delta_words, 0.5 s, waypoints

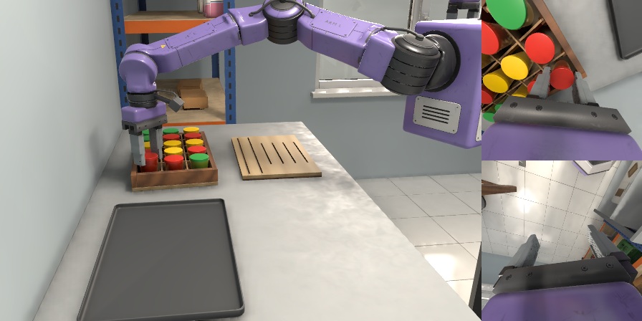R 709 123 1521, 0 100 0, -85 0 -53, 94. L -218 354 993, 1 100 0, -57 0 -82, 44. Base. Camera 425, 0 35 94, 100 1 0

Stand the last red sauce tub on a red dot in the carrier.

R right 0 L down 12 ccw 1 open 12 B500500500
